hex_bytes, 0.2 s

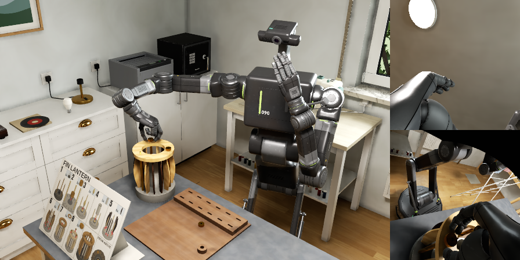R -199 804 1561, 0 100 0, 100 0 -3, 32, tips 15 23 124, 23 71 125, 7 70 125, -10 41 66, -22 39 60. L 328 431 1434, -34 -53 78, 21 76 61, 96, tips 15 12 123, 21 -106 124, 4 -106 125, -13 -107 122, -28 -104 102. Base. Camera 1885, 0 44 90, 100 0 0

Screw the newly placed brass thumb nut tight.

7FE80580E800800800B8D7FE8328008007C68008007C1800800800800800800800800800800800800800000800800800800800800800800800800800800800800800800800800
